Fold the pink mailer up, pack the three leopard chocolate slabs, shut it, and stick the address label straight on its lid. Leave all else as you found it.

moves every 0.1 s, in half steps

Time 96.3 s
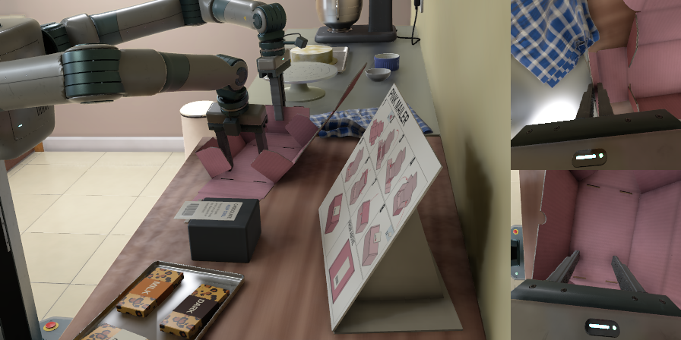C522 R487653625510595528595500468079e425570545 L509643687507600496467499406007e451574757

L483506476502500494495
hold
hold
L495504496502500501500
hold
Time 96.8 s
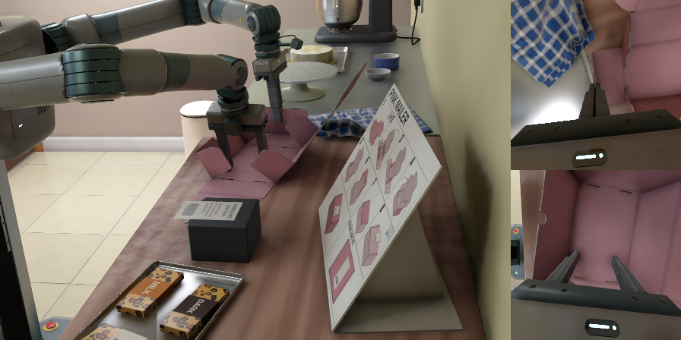C522 R487653625509596528595500468079e425570545 L507643686509600497467501406003e451574756

hold
hold
hold
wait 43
L494488498
L491472495
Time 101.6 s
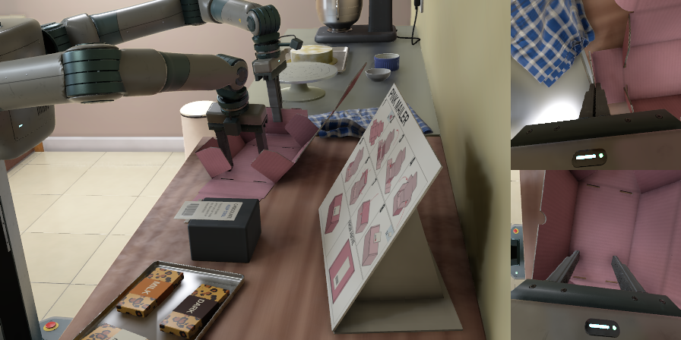C522 R487653625509596528595500468079e425570545 L507643686509600498467501406003e451574756

L490456490
L487448482
L486446473
L483448463
L481452456
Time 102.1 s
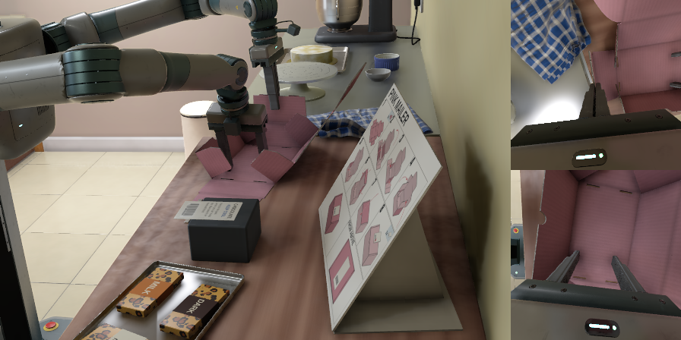C522 R487653625509596528595500469079e425570545 L506634683509600498468502405003e452569754

L479456450
L477464443
L475470439
L475480436e510482462
L477490440
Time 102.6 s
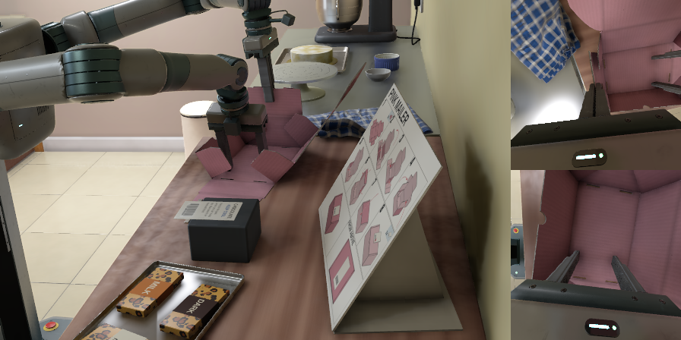C522 R487653625509596528595500469079e425570545 L502625672510600499468502405003e454564747

L481498454
L487504472497502503528
hold
hold
hold
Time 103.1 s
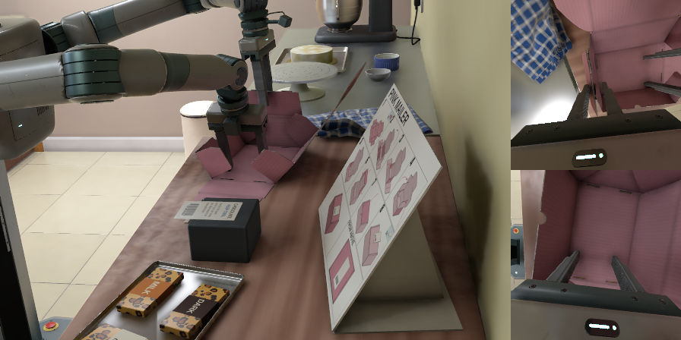C522 R487653625509596528595500469079e425570545 L500625668509600498467501406031e454563743

L497500503495500503540
L489492527485500516500
R498530496 L482484555470500527500
R498492493496502502500 L493474585459500531500
R499446489 L511472604456500526500
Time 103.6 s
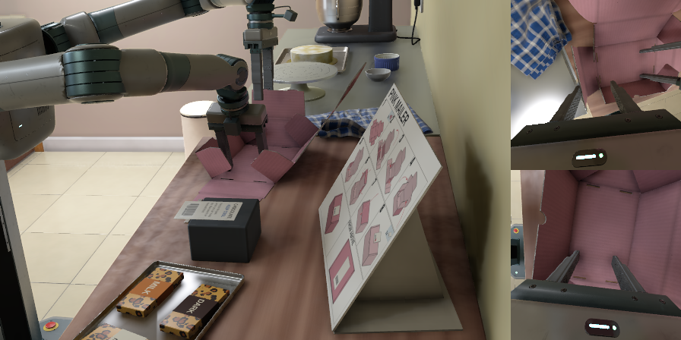C522 R487653625509596527595500469079e425570545 L499623676496598483468483407071e452567753

R500400484493502502500e489438507 L526474614455500520500
R501360480494500501540e483424505 L531476618455500518500
R497360459494500501540e477428494 L532482619455500515500
R498386436497500500540e472452475 L534500617457500514500
R492442414499500502517e467480452 L531540595470500509500
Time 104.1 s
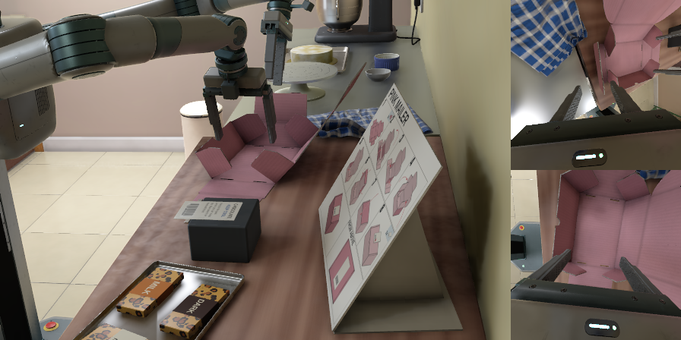C522 R487630618509597524595499468120e421557544 L506620700485588454472452417071e443576770

R483492409 L521582563
R481526428 L500604503
R486536457500500500491 L482604452
R489534486500500497500 L477574443500500500500
R492530501498500493461 L481538454
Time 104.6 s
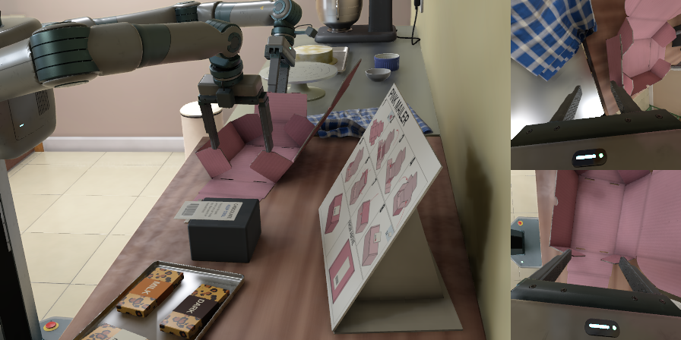C522 R485632607510597524595498468102e416558534 L505637698483585450472448419071e442586773

R489536507496498492500 L478504444e510496485
R492536509496498492462 L471486418
R490544510495500491500 L467480407
R491542508496500489466 L471482418
R491544508498500490500 L482490446
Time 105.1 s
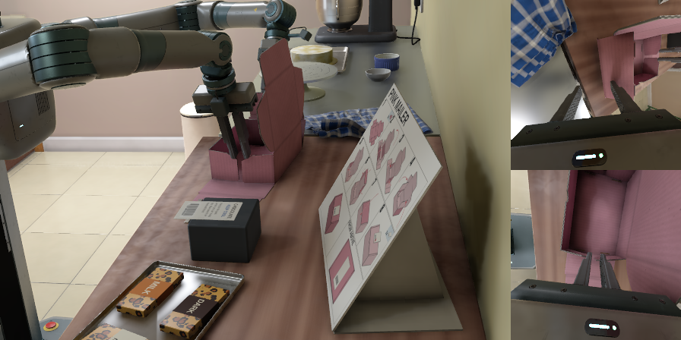C522 R485638609517596521594491468019e415559534 L501635684483585450473447419071e444584770

R494532508498500493500 L490496471
R492530507
hold
R491528505499498502500
hold
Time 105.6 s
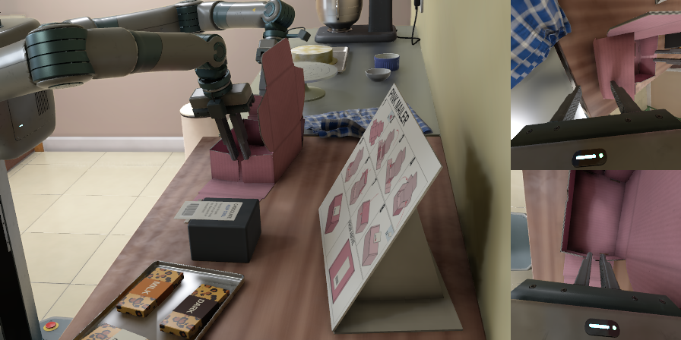C522 R485638609521596520594486468018e415558533 L500635682483585450472447420071e445584769

hold
hold
L491500472
R492526504501498506500 L484500446
L476504421
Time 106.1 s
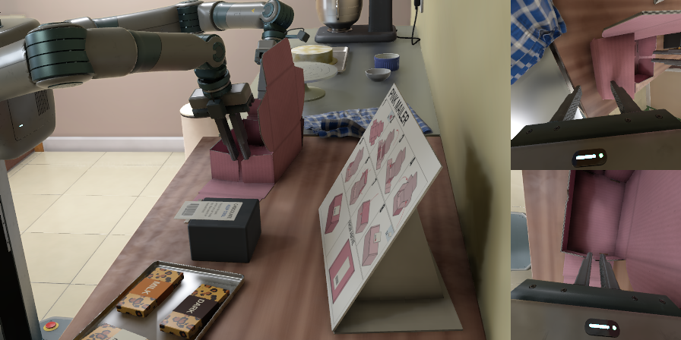C522 R485638609521596520594486468018e415558533 L499635678483585450472447420071e446584768

L472508411
L470510409504500498500
L471512418510500498496e526486452
L478514438522500492500
L486518463533500488494
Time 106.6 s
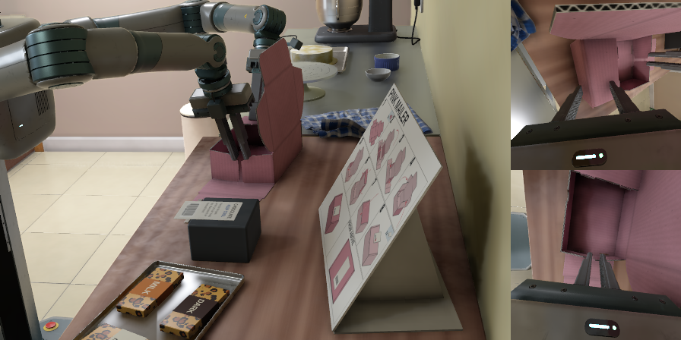C522 R485638609521596521594486468018e415558533 L494637664484587454472451417067e450583760

L495522483544498481500
L498530496549498475493
L500536500545498470500
L500542500539498465493
L502544504530496460500
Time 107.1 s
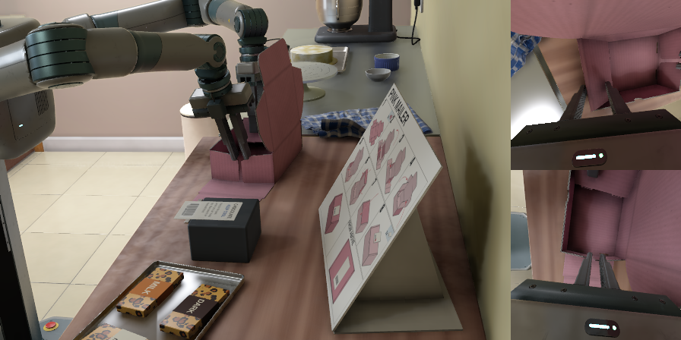C522 R485638609521596521594486469018e415558533 L494642663503599485467486406047e454574750

L502546504521496458493
L501540508510496459500
L501532506500498462490
L501524511494498467500
R492520504 L501516508491500472490e487514536
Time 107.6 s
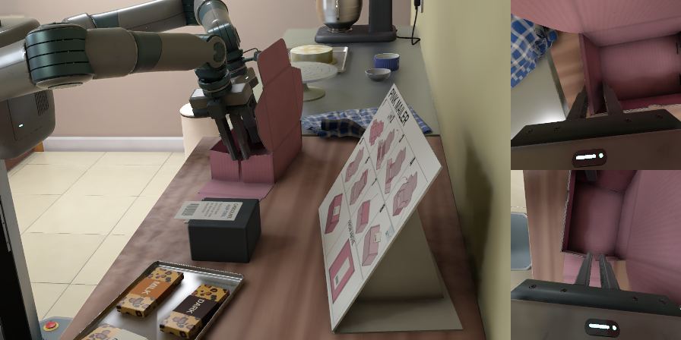C522 R484638609521596521594486469018e415558533 L495648665530595490468501405028e453573752

R492492504 L500510513492500478490e486510533
R491462505497496503500 L501506514495500483490
R486444517494472498500e497470513 L502504517497500487490
R482436529489446488500 L500504516500500490490
R477436535484426482500 L499504514502500494490
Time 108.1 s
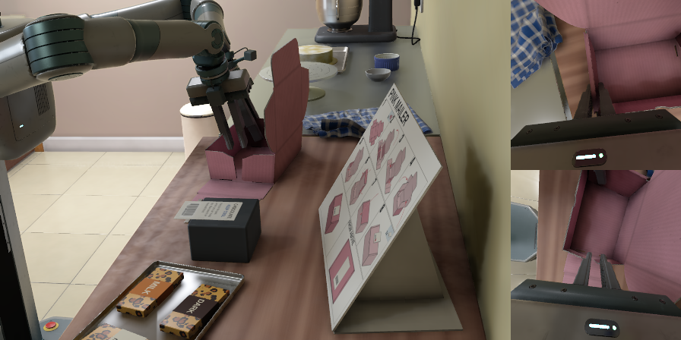C522 R483631612520596520597483485020e414555534 L495648667539591486468499405011e450574758

R478444544481416479479 L497504510503500497493
R500464564481412479500 L498502506503500500495
R528484587482412478500 L497502503501500498495
R550500607484410479500e562522592
R561506616484410479500
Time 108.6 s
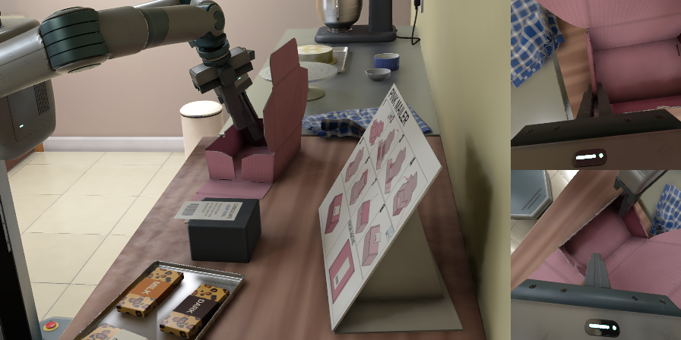C522 R486625626521596521585472544000e419554543 L495648667540591486468500405009e450574759

R561508619484410479500
R561508619484410479500
R561508619484410479500
R561512619485414480500
R560526623490436484500
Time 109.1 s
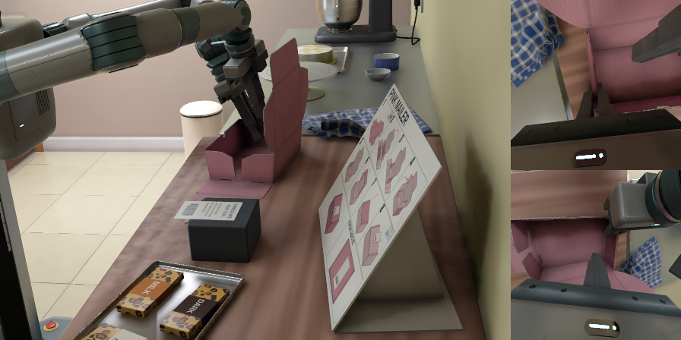C522 R499627650520595523540471587000e431560566 L495648667540591486468500405009e450574759

R554540621493460489500
R535546590
R518544551
R505538517
R500536500 L500502500501500498509
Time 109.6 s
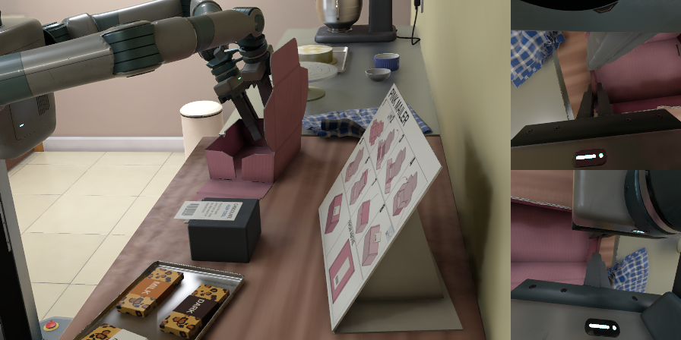C522 R504634664520595523528471591000e435567583 L495648668540591487468500405009e450574759

R498546499
R498554499e505526504
R498556499
L500502500500500500510
hold
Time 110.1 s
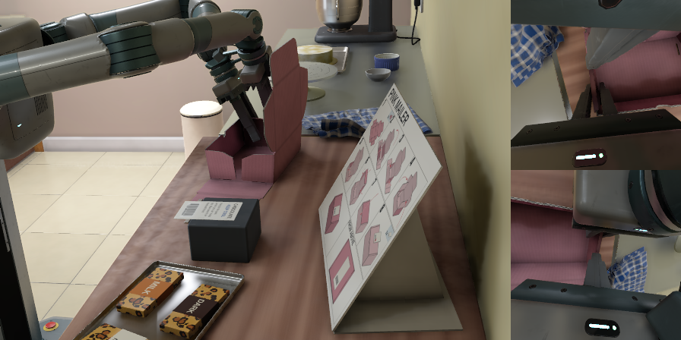C522 R504634664522594525528469591000e435568582 L494648667541590487468501405020e450575759

R498554499496500502500
hold
hold
L502500501502500501493
R498552499
